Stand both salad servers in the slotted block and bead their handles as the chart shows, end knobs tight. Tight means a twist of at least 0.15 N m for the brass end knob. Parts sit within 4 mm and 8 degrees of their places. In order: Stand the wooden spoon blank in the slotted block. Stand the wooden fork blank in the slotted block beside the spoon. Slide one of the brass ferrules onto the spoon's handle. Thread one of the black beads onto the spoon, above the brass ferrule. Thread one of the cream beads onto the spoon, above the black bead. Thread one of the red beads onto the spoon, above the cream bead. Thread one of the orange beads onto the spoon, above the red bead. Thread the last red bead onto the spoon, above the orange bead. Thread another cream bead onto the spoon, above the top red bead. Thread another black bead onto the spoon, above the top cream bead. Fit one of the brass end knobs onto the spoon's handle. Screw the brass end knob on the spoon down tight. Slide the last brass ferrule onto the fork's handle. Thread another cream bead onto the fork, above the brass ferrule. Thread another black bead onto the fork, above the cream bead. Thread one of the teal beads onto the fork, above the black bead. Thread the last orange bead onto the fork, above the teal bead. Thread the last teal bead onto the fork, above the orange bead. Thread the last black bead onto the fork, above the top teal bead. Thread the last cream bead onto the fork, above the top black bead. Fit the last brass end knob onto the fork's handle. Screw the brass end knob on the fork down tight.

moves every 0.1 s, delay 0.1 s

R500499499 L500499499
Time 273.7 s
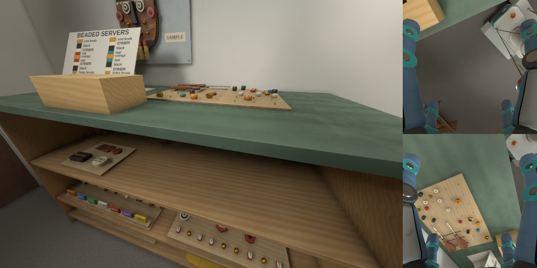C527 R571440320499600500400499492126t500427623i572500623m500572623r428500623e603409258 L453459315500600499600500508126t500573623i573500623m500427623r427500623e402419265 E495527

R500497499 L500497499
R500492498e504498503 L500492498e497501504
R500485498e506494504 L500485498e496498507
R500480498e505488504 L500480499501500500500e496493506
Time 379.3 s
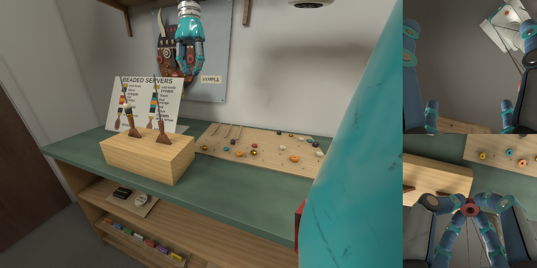C526 R489504363500600499569500428017t500485623i516500624m500515623r486500624e559459347 L402461258501600500567500575126t500573623i573500623m500427623r427500623e395436191 E451526

R447480489500478500500e447495499
R442482487500481500500
R442485488500483501500
R447490489500485501500
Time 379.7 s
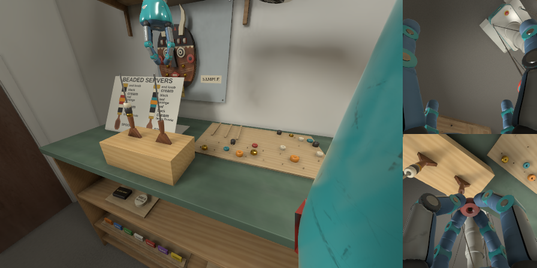C526 R468498359500600499586499449017t500485623i516500624m500515623r486500624e541457347 L402461258501600500567500575126t500573623i573500623m500427623r427500623e396436191 E451526

R453493490501486500500
R460496491501487500500
R467497492501489501500
R475498494500491501500
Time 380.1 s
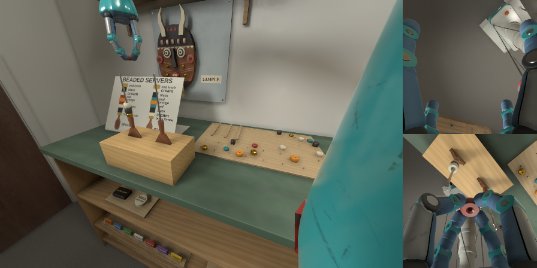C526 R448496355501600499595499468017t500485623i516500624m500515623r486500624e518456340 L402461258501600500567500575126t500573623i573500623m500427623r427500623e396436191 E451526

R482498496500492501500
R491498497500495500500
R497498499
hold
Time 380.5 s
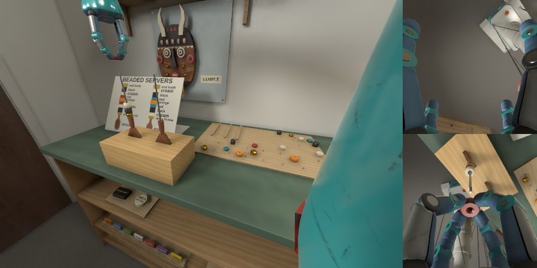C526 R441496353500600499597499477017t500485623i516500624m500515623r486500624e509457335 L402461258501600500567500575126t500573623i573500623m500427623r427500623e396436191 E451526

hold
hold
hold
R502503499501500501500
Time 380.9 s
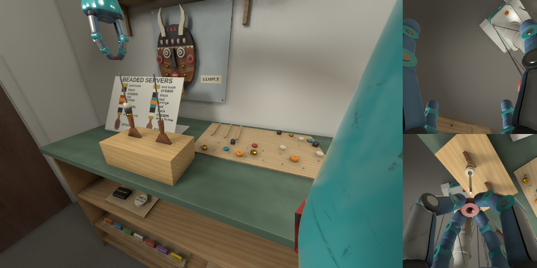C526 R441496354500600499597500477017t500485623i516500624m500515623r486500624e509456334 L402461258501600500567500575126t500573623i573500623m500427623r427500623e396436191 E451526

R502508499502500501500
R501512499
R501513499
R501512499
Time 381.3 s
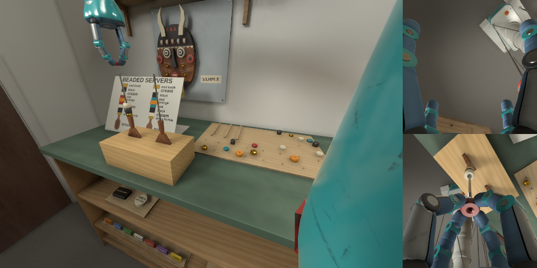C526 R441500353500600501597501477017t500485623i516500624m500515623r486500624e510458336 L402461258501600500567500575126t500573623i573500623m500427623r427500623e396436191 E451526

R501510499
R501511499
R501513500m500491496
R500518500
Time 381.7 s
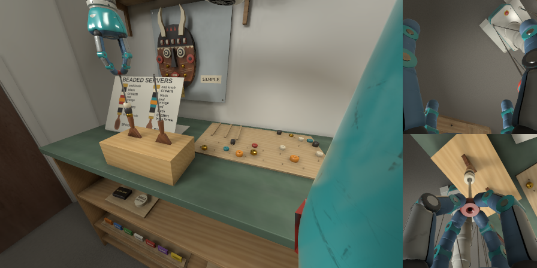C526 R441506353500600501597501477017t500485623i516500624m500515623r486500624e511461337 L402461258501600500567500575126t500573623i573500623m500427623r427500623e396436191 E451526

R500523500
R501526499
R501526499
R501522500
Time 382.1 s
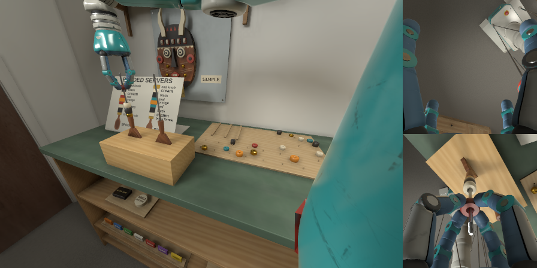C526 R441518354499600501597501477017t500485623i516500624m500515624r486500624e512467339 L402461258501600500567500575126t500573623i573500623m500427623r427500623e396436191 E451526

R500517499
R500508499
R501502499
hold
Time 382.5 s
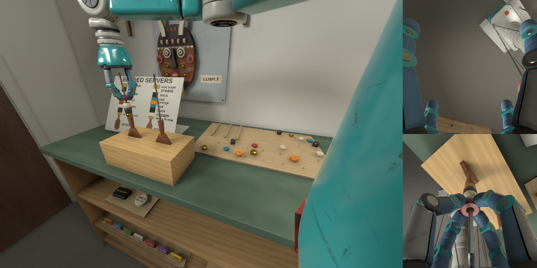C526 R441523353500600501597501477017t500485623i516500624m500515624r486500624e512470339 L402461258501600500567500575126t500573623i573500623m500427623r427500623e396436191 E451526

hold
hold
hold
hold
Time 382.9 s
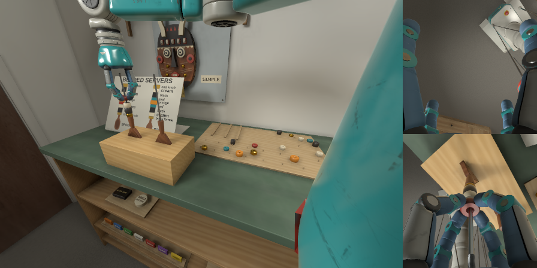C526 R441523353499600501597501477017t500485623i516500624m500515624r486500624e512470339 L402461258501600500567500575126t500573623i573500623m500427623r427500623e396436191 E451526

R501497499
hold
hold
hold
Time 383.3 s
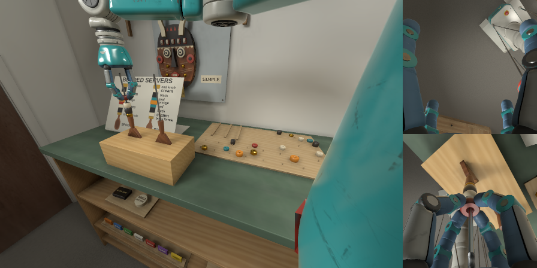C526 R441523353499600501597501477017t500485623i516500624m500515624r486500624e512470339 L402461258501600500567500575126t500573623i573500623m500427623r427500623e396436191 E451526

R501498500t500503499i494500498m500495498r506500498
R501496500t500499500i499500500m500499500r501500500
R501490499t500498500i502500500m500501500r498500500
R501483499t500497500i503500500m500503500r497500500
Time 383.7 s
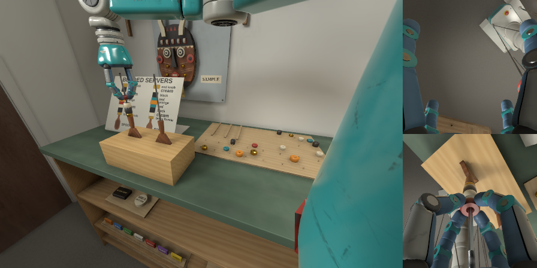C526 R441522354499600501597501477019t500484623i516500624m500516624r485500624e512470339 L402461258501600500567500575126t500573623i573500623m500427623r427500623e396436191 E451526

R501474499t500496499i504500499m500504499r496500499
R501466500t500492500i508500499m500508499r491500499
R502458500t500485500i515500499m500515499r484500499
R507455500t500485501i516500500m500517500r483500500
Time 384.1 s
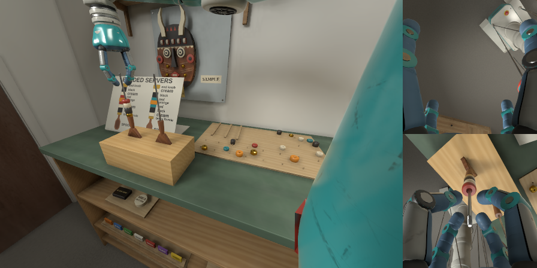C526 R441510354499600501597501477030t500477623i522500623m500521623r479500623e512465338 L402461258501600500567500575126t500573623i573500623m500427623r427500623e396436191 E451526

R523463505500504500500t500489500r487500500
R539475510500508499500i507500500
R549488513500509499500
R553495513500510500500
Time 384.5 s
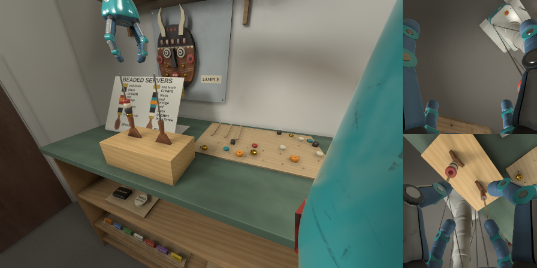C526 R452497357500600501595500470058t500464623i535500624m500536623r464500623e520457341 L402461258501600500567500575126t500573623i573500623m500427623r427500623e396436191 E451526

R553499513499511500500
R552502513499511500500
R550511510500510500500
R546522506500509500500
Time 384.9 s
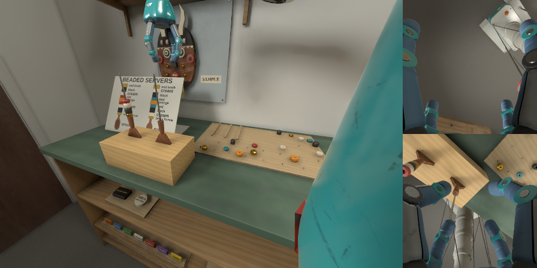C526 R475497363499600501589501455059t500464623i536500623m500536623r464500623e542457347 L402461258501600500567500575126t500573623i573500623m500427623r427500623e396436191 E451526

R541532501500508499500
R537537498499507499500
R534538495499509500500
R532536494500511500500
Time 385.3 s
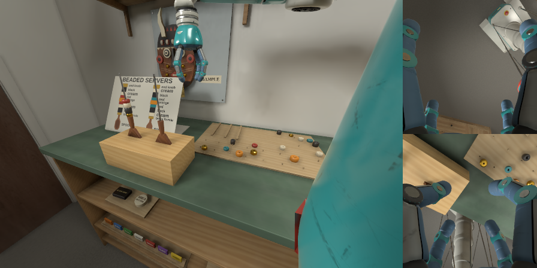C526 R492512363500600500583500445059t500464623i536500623m500536623r464500623e561461348 L402461258501600500567500575126t500573623i573500623m500427623r427500623e396436191 E451526

R533537493500511500500
R535539492500510500500
R536540492500510500500
R535540493500510500500
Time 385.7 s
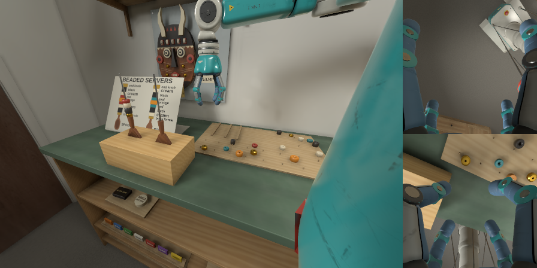C526 R507529360500600500573500432059t500464623i536500623m500536623r464500623e575464345 L402461258501600500567500575126t500573623i573500623m500427623r427500623e396436191 E451526

R535539492500510500500
R535539492500510500500
R534538493500509500500
R532536494500509500500
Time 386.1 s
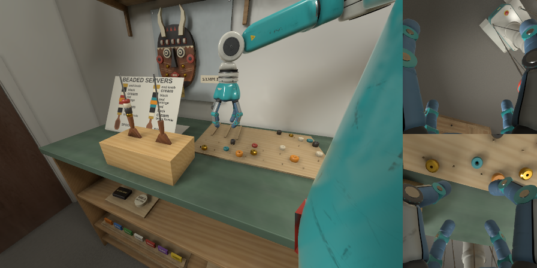C526 R524549356501600500561500421059t500464623i536500623m500536623r464500623e587466340 L402461258501600500567500575126t500573623i573500623m500427623r427500623e396436191 E451526

R528531494500508500500
R524526494500506500500e507499496
R519520496500505500500
R513514498500504501500
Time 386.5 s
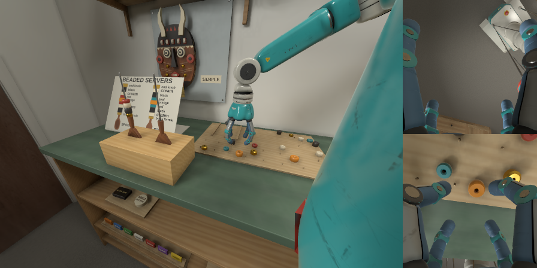C526 R534561354501600500553500415059t500464623i536500623m500536623r464500623e591466338 L402461258501600500567500575126t500573623i573500623m500427623r427500623e396436191 E451526

R508507498
hold
hold
R500499500
R500500500t500504500i495500500m500496500r505500500
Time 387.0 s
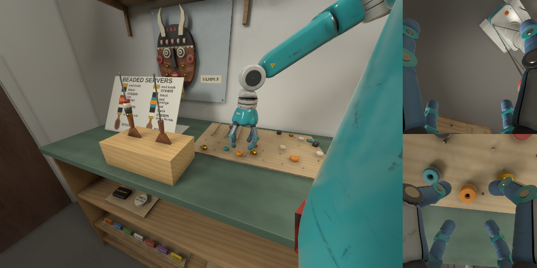C526 R536563354500600500551500414059t500464623i536500623m500536623r464500623e592466338 L402461258501600500567500575126t500573623i573500623m500427623r427500623e396436191 E451526

R499505499m500495500
R498511497501500499500t500505500i494500500m500495500r505500500
R498515497t500504500i494500500m500495500r506500500
R498516498t500504500i494500500m500495500r506500500
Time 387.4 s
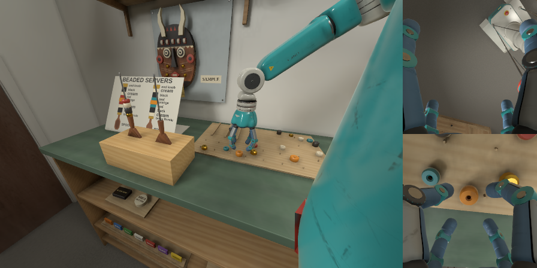C526 R535566353500600500552500414051t500468623i532500623m500532623r468500623e591468339 L402461258501600500567500575126t500573623i573500623m500427623r427500623e396436191 E451526

R499515499t500504500i494500500m500495500r506500500
R500512499t500504500i494500500m500495500r506500500
R501508499t500504500i494500500m500495500r506500500
R501505499t500504500i494500500m500495500r506500500
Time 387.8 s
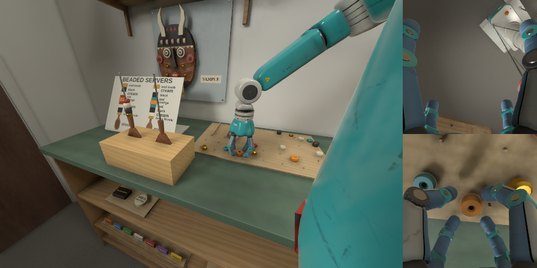C526 R535573353501600500551500414041t500473623i525500623m500527623r474500623e588472341 L402461258501600500567500575126t500573623i573500623m500427623r427500623e396436191 E451526

R500502500t500504500i494500500m500495500r506500500
Rt500504501i494500500m500495500r506500500
R501500500t500504501i494500500m500495500r506500500
Rt500505500i494500500m500495500r506500500
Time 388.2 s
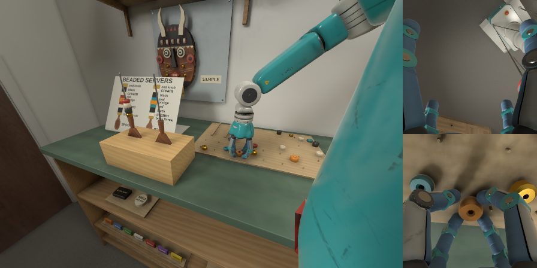C526 R535574353501600500551500414029t500478623i518500624m500521623r481500623e588473341 L402461258501600500567500575126t500573623i573500623m500427623r427500623e396436191 E451526

Rt500506500i499500500m500494500r501500500
Rt500506500i499500499m500494500
Rt500506500m500499500
R501499500t500504498i490500497m500493497r509500497
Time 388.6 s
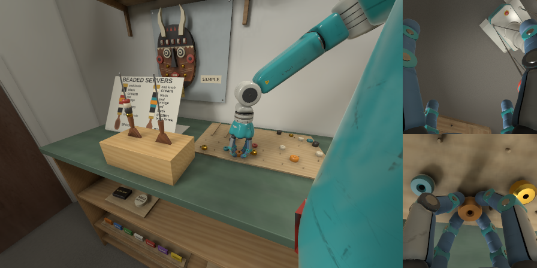C526 R535574353500600501551500414022t500483624i518500624m500518624r482500624e588473341 L402461258501600500567500575126t500573623i573500623m500427623r427500623e396436191 E451526

R501493500t500508495i484500493m500487493r515500493
R501485500t500511493i479500490m500480489r521500490
R498475500r519500490
R494469500
